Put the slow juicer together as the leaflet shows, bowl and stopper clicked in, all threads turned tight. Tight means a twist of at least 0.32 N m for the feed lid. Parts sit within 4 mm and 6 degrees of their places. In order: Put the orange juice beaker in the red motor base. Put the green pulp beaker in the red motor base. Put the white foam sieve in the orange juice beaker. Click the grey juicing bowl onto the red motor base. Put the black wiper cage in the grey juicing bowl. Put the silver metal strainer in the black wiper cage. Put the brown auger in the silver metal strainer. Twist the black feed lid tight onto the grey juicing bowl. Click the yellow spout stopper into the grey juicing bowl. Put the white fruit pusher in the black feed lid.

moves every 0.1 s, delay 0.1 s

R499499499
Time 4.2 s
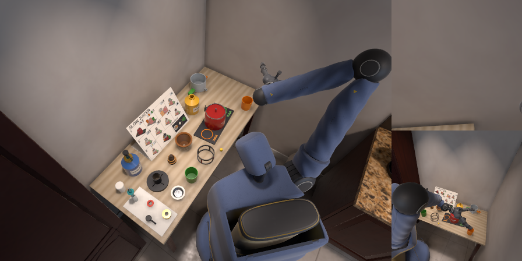C556 R627739513539529588583531453152t500408677i515590678m485590678e664640412

R499498498
R499495498e503498502
R499491498e502494502
R499488499e502491503
R499486499e502488503
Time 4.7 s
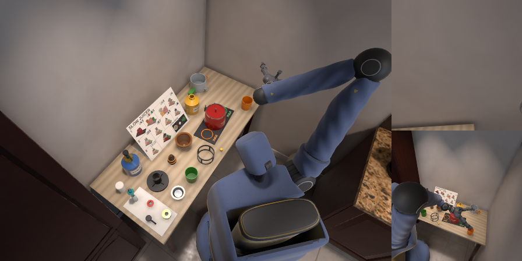C556 R627737513539529587583531453152t500408677i515590678m485590678e664638411

R499482499e502485503
R499479498e502482502
R499476498e504481501
R499473498e506480500
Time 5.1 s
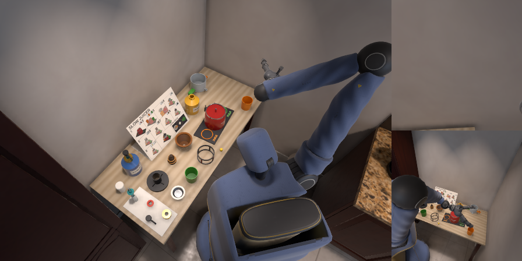C556 R627732513539529587583531453152t500408677i515590678m485590678e664631411

R499472498e507480499
R499475499e504480501
R499476499e503480502
R499477499e502480503
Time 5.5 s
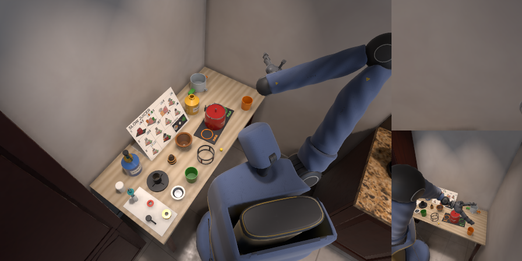C556 R627720513539529587583531453152t500408677i515590678m485590678e665622410

R499477498e502480503
R499476498e503480502
R499477498e503480503
R499477498e502480503
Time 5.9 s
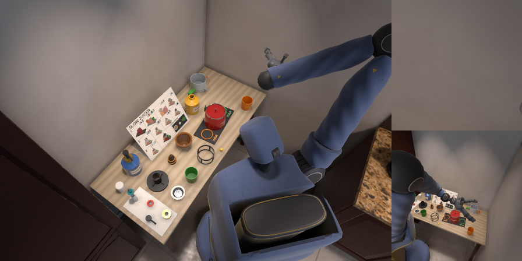C556 R627711513539529587583531453152t500408677i515590678m485590678e665613410

R499477499e503480502
R499477499e503480502
R499476498e503480502
R499477498e503480503
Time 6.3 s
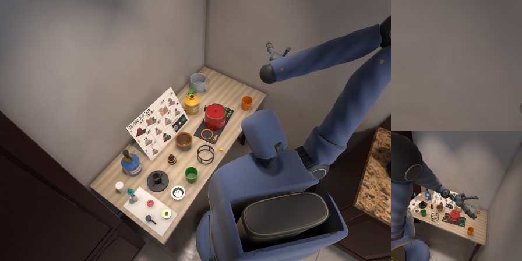C556 R627702513539529587583531453152t500408677i515590678m485590678e665604410

R499478498e502480503
R499477499e503480503
R499476499e503480503
R499475498e503480502
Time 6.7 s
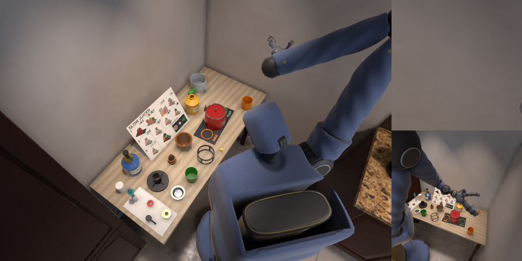C556 R627692513539529587583531453152t500408677i515590678m485590678e665595410

R499476498e502480502
R498478498e502480503
R498477498e503481503
R499477498e503481502
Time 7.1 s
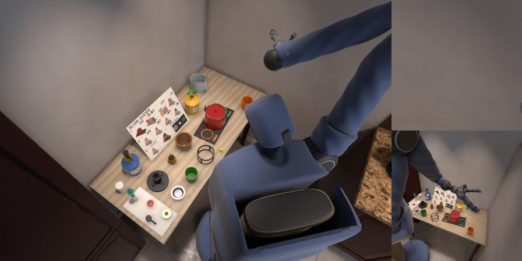C556 R627684513539529587583531453152t500408677i515590678m485590678e665585410

R499478498e503481502
R499479498e502481503
R499477499e503481503
R499476499e504480502
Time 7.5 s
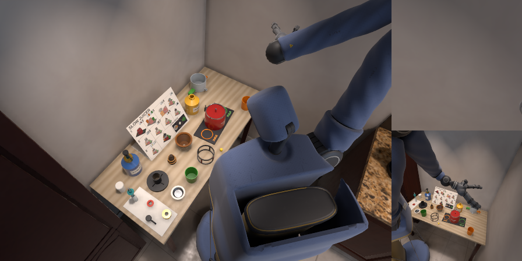C556 R627674513539529587583531453152t500408677i515590678m485590678e665576410

R499476498e504480502
R499477498e503480503
R498477498e503480503
R498478498e502481503
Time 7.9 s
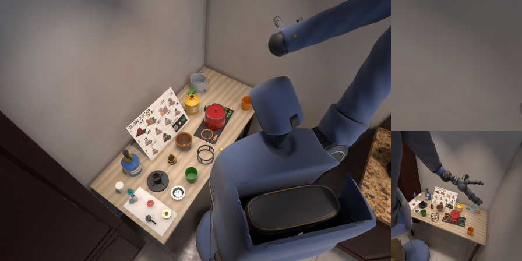C556 R627666513539529587583531453152t500408677i515590678m485590678e665567410

R499477498e504481502
R499477498e504481502
R499477498e504481503
R499477498e503481503
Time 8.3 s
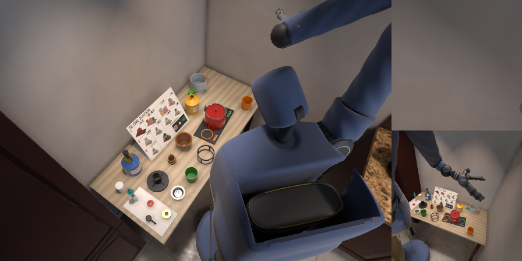C556 R627656513539529587583531453152t500408677i515590678m485590678e665558410

R499477498e503480503
R498477498e502480503
R498478498e502480504
R499480498e501480505
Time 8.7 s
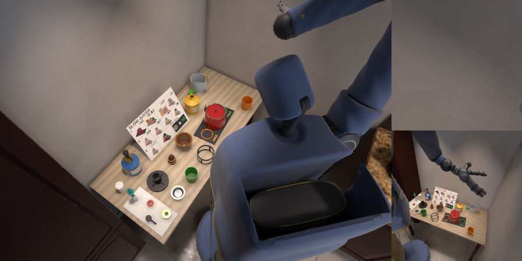C556 R627647513539529587583531453152t500408677i515590678m485590678e665549410

R499484498e500482506
R499487498e501487505
R499490498e502493503
R499493498e504497502
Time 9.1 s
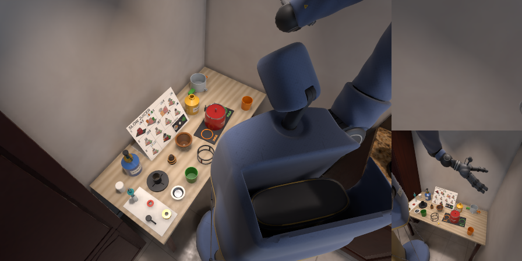C556 R627640513539529587583531453152t500408677i515590678m485590678e664541412

Re504501502
hold
hold
hold
R498498498 B499500502
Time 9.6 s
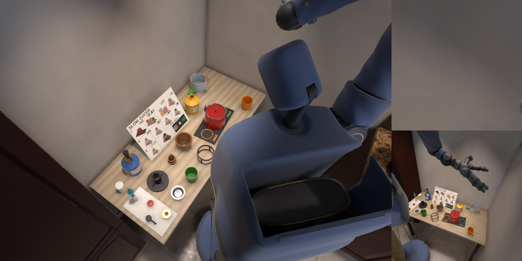C556 R627639513539529587583531453152t500408677i515590678m485590678e664540412

B496498510
B491496523
B486494537
B482492549
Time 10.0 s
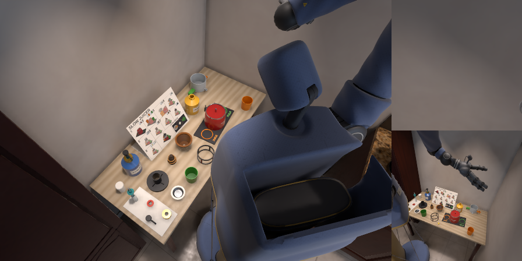C556 R624639514537529588584531455152t500408677i515590678m485590678e663540413

B478490559
B475489568
B472487574
B471487577
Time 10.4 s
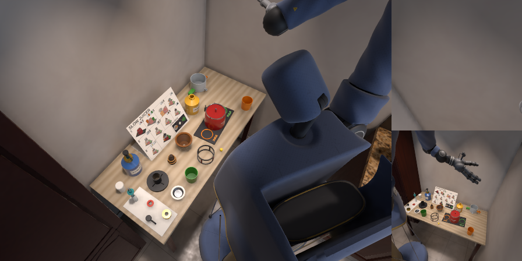C556 R598639510521529593590531470152t500408677i515590678m485590678e654539418

B471487578
B472487575
B474487571
B477489563
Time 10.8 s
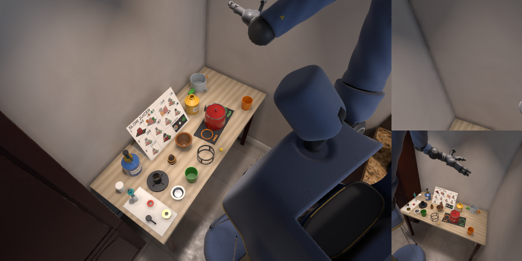C556 R566639500500529596595531491152t500408677i515590678m485590678e641540423

B480491553
B484494541
B489496528
B495498514
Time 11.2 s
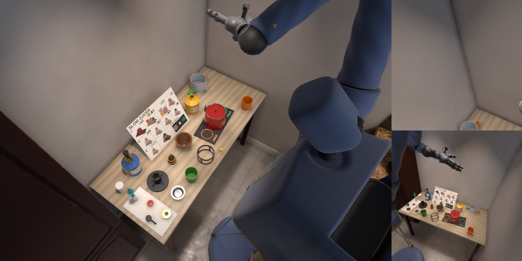C556 R545639489485529595595531506152t500408677i515590678m485590678e631540424

hold
hold
hold
R501498497
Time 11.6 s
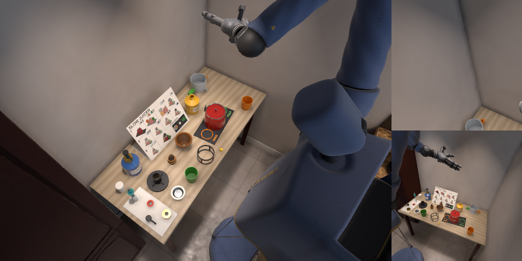C556 R541639487482529594595531509152t500408677i515590678m485590678e630540425

hold
hold
hold
hold
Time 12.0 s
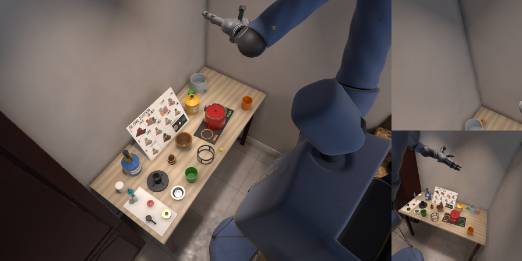C556 R542639487482529594595531509152t500408677i515590678m485590678e630540424

R490507500494499500500t500501500i500499500m500499500
R480517502486498499500t500510500i500490500m500490500
R470529505478497499500t500512500i500488500m500488500
R463538506471495500500t500511499i500489499m500489499e524534555
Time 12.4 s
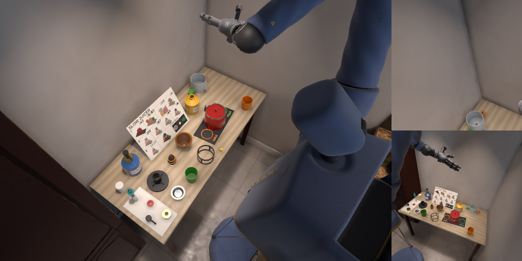C556 R539641487481534592595531508152t500409677i515589678m485589678e632542430

R460545505466494503500t500508499i500490499m500490499e526543562
R462547503463494505500t500507500i500489500m500489500e527551565
R471549499463495506500t500506500i500488500m500488500e527556564
R482551496464497506500t500506500i500488500m500488500e529559559
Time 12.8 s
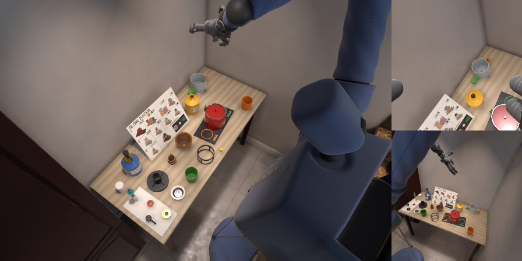C556 R522662490475573564594534497124t500425677i515571678m485571678e640557452

R499552494469499505500t500507500i500488500m500488500e531557550
R515552494475500503500t500508500i500495500m500495500e534554542
R529551496483501500500t500509500i500496500m500496500e534547533
R538551499489501498500t500509500
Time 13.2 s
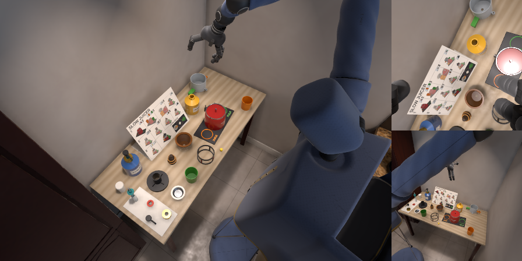C556 R519683489470590530592536484104t500432677i515558678m485558678e650578472

R542549503494500496500t500501500i500495500m500495500e533556531
R544548507497500494500t500515500i500484499m500484499e531563532
R544549512500500493500t500501500i500499500m500499500e526551522
R543548514502499493500t500501499i500505500m500505500e522534511
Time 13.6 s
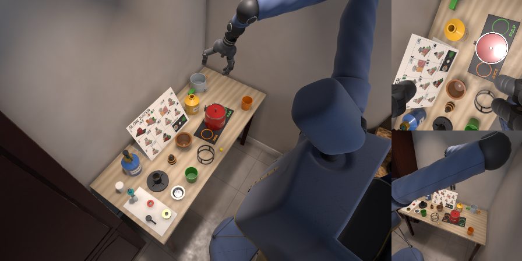C556 R534704489473595517593530479092t500440677i515554678m485554678e663600484

R541546514504499494500e519527507
R540546514505499494500t500499500i500504500m500504500e517526507
R540548517506499493500e515528508
R539549520506499493500e514530508
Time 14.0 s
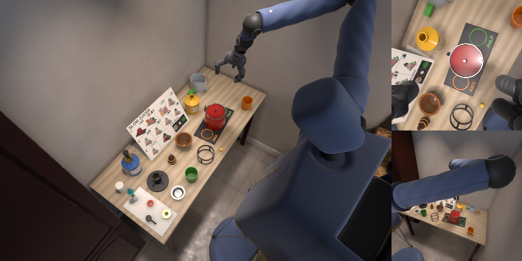C556 R553725496481596520595523480089t500443676i515555678m485555678e672612488

R537549522506499494500e514528506
R536549523507499495500e513528505
R535548523507499495500e513533506
R534549523507499495500e514538506
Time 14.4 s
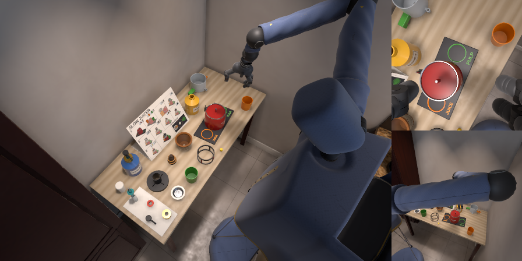C556 R569747505489596527597516484090t500443677i515556678m485556678e677623490

R533550525508498495500e515540505
R532550526508498495500e515540504
R530550526508499495500e512538504
R529550527508499496500
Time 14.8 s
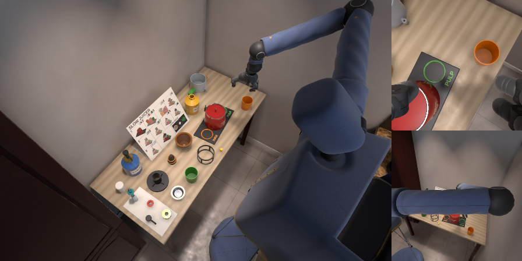C556 R585771518496593537599509488090t500443677i515556678m485556678e683639492

R529551528508498496500
R528550528508498496500
R526549527508498497500e506531501
R524545526508498498500e507529500
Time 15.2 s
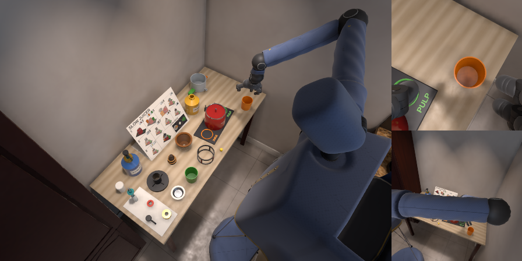C556 R596790529501589545599503491090t500443677i515556678m485556678e684651494

R520536521506499498500e510530497
R513525515505499499500e511528497
R506513507e509519498
R501502502
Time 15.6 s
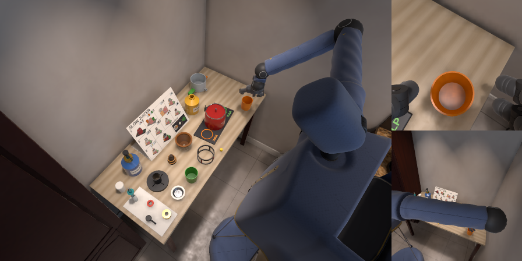C556 R607810540505585553600499493090t500443677i515556678m485556678e687663494

hold
hold
hold
hold
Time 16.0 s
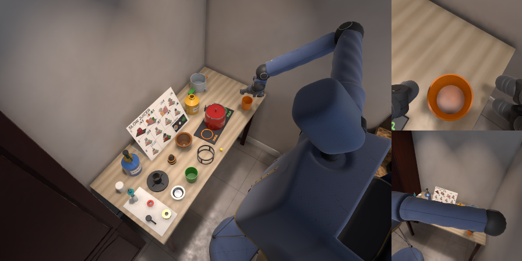C556 R607811541504584554600500493090t500443677i515556678m485556678e688664493

R499498498
R499497498
hold
hold
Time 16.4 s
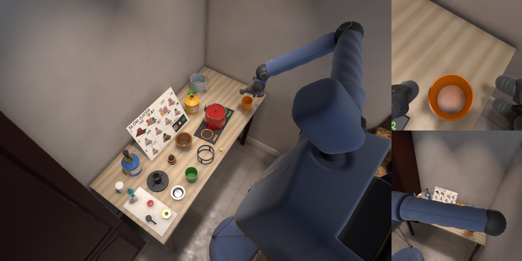C556 R607811541504584554600500493090t500443677i515556678m485556678e688664493

hold
R498507499e499510501
R497517499e495516502
R496525499e493522503
R495527500e495525502
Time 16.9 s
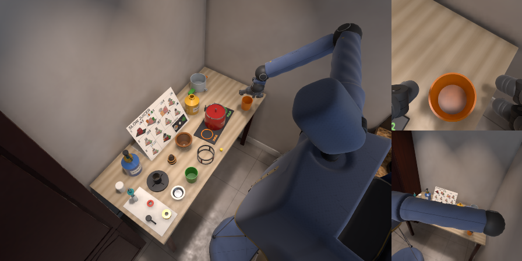C556 R606814541504584554600500493090t500443677i515556678m485556678e687667494

R497529500e498528500
R499528499e500528498
R500525498e501526497
R501520498e501519498
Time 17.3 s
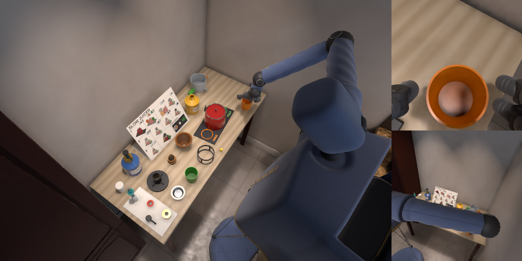C556 R605827541504584554600499493090t500443677i515556678m485556678e684678494

R501511498e501512498
hold
hold
hold
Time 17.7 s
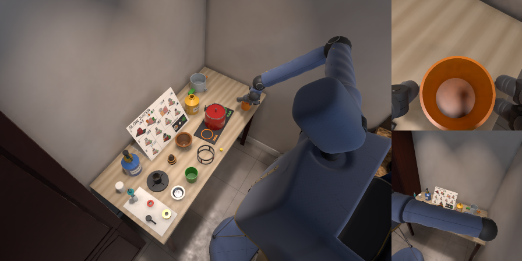C556 R605833542504584554600500493090t500443677i515556678m485556678e685683493

hold
hold
Rt500508500i500491500m500491500
Rt500512500i500488500m500488500
Rt500512500i500488500m500488500
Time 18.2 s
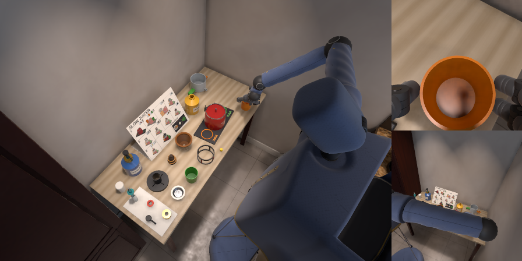C556 R605833541504584554600500493082t500447677i515551678m485551678e685683493

R499498499t500502500i500498500m500499500
Rt500505500i500497500m500498500
Rt500509498i500494499m500495499
Ri500493499
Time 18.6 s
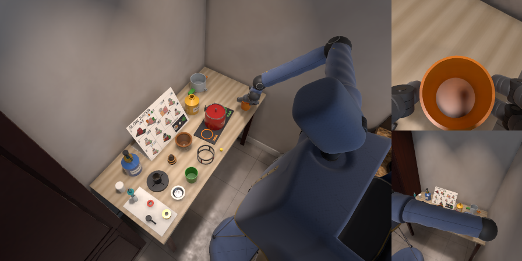C556 R605833541504584554600500493075t500450677i515548678m485547678e685683493

Rt500511498i500490499m500492499
Rm500492499
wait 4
R501498498
hold
hold
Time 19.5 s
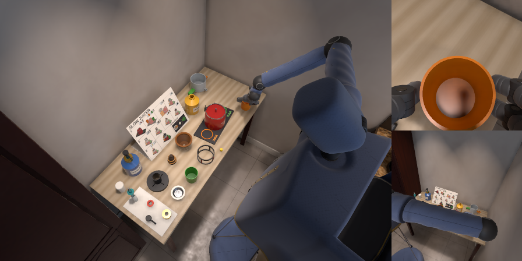C556 R605833541504584554600500493073t500452676i515548678m485547678e685683493

hold
R500484499
R499468499
R498452497
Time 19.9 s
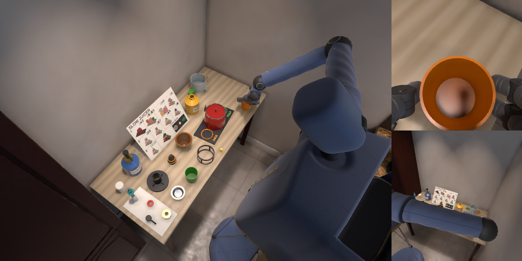C556 R605831541504584554600500493073t500452676i515548678m485547678e686682493

R494444493
R486444487
R475450479e491487506
R464461471e473490514
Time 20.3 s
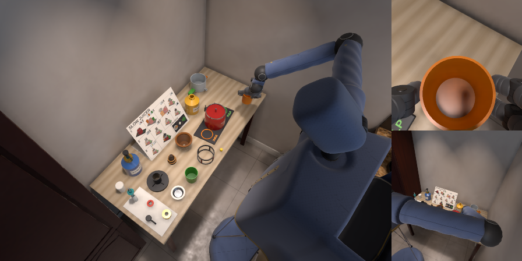C556 R602810539503584554600501494073t500452676i515548678m485547678e693676490

R457469464e458494518
R454475460e448497519
R453476459e442496519
R453477458e436495517
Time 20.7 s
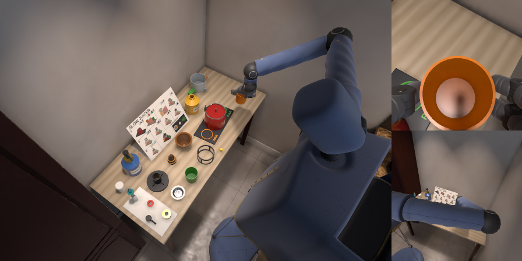C556 R586796525503584554600501494073t500452676i515548678m485546678e678673497

R453477458e434494516
R456479461e433487513
R459480464e429472509
R461481465e425460504
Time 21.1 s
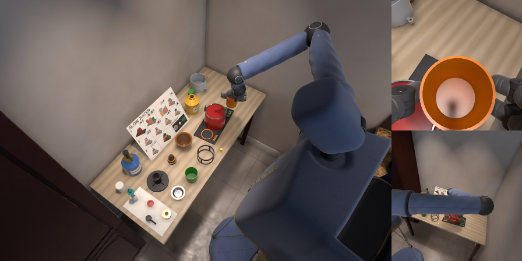C556 R567788509503584554600501493073t500452676i515548678m485546678e652669503

R461480465e425457499
R460480464e427461494
R457482462e425466489
R458489461e428476485
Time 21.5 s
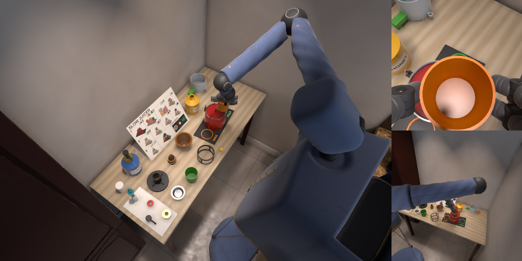C556 R551780496503584554600501493073t500452676i515548678m485546678e619652504

R459499463e434489484
R463512466e439501483
R470528472499500499500e440501480
R478541479e441501477
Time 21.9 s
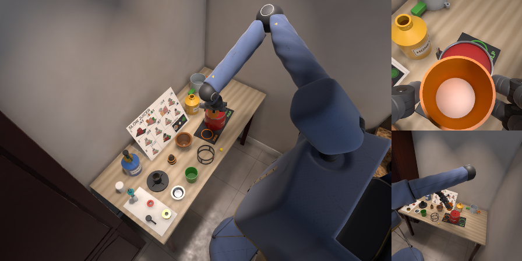C556 R533780481504584554600500493073t500452676i515548678m485546678e589645496

R487551487e454518482
R494558492e473539492
R499561496e488550499
R501558498
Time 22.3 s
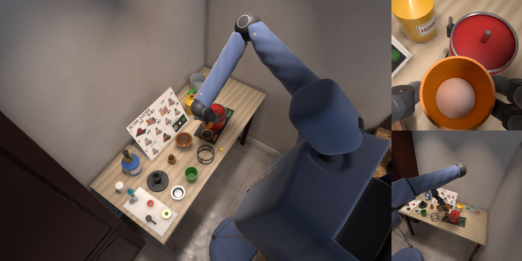C556 R527798475505584554600499493073t500452676i515548678m485546678e567653489

R502548498e505549504
R501534498
R501517498
hold
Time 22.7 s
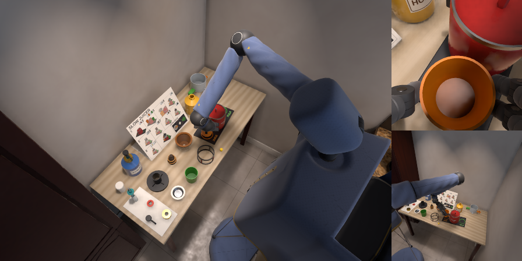C556 R527822475505584554600499493073t500452676i515548678m485546678e566671488

hold
hold
R502505504
R503511509499500500500
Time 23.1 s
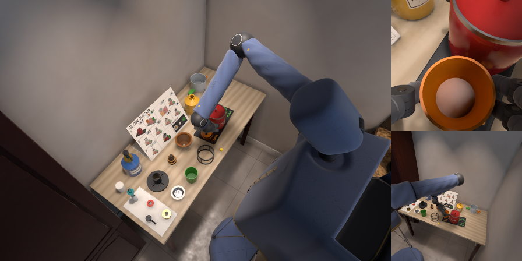C556 R527823475504584554600499493073t500452676i515548678m485546678e566673488

R503515507e517519507
R502513502e518524507
R501508498e513520504
hold
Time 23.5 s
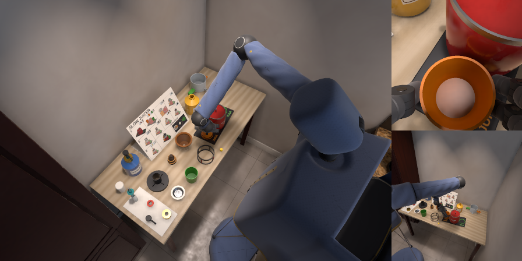C556 R528829478505585553600499493073t500452676i515548678m485546678e571679491

hold
hold
hold
hold
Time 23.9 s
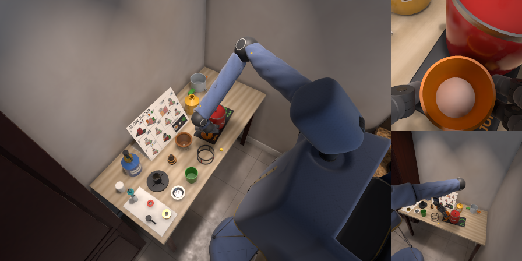C556 R528830478504585553600499493073t500452676i515548678m485546678e572681491

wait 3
R500499499t500505500i500495500m500496500
Rt500501500i500499500m500499500
Rt500499500i500502500m500502500
Rt500497500i500503500m500503500
Rt500496500i500504500m500504500
Rt500494500i500505500m500505500
Rt500496500i500503500
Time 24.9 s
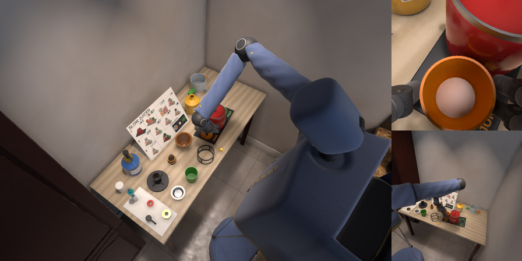C556 R528830478504585553600499493079t500449676i515551678m485549678e572681491

Rm500503500
hold
hold
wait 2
R500484498
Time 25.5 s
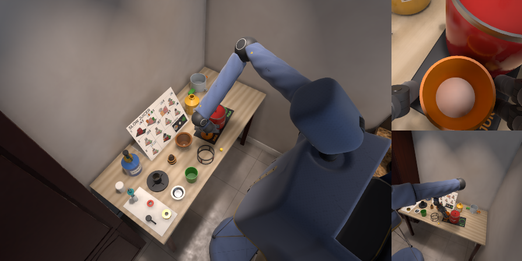C556 R528830478504585553600499493086t500445676i515554678m485554678e572681491

R500470497500501501500
R498465491501506508500
R497470484501513515500t500498500i500502500m500502500
R494479476500518522500
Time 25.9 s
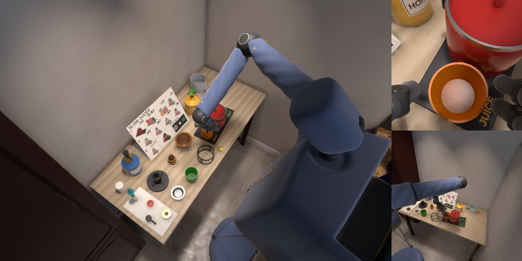C556 R527820475501585553599507488086t500445676i515554678m485554678e575675492

R492488471498521526500
R492495470495522529500e518513505
R493498473493523529500e524515508
R495498475491523529500e533517511
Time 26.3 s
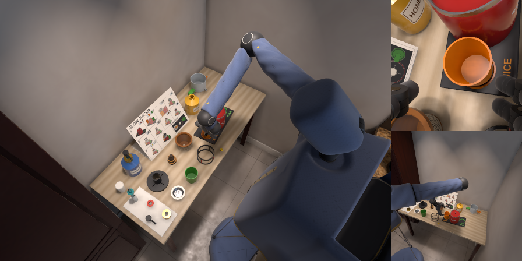C556 R524815466487584552585537462089t500443676i515555678m485555678e579676494

R495497475488523529500
R494498475485523528500
R494498476483523526500e560522514
R494498475481522525500e564519512
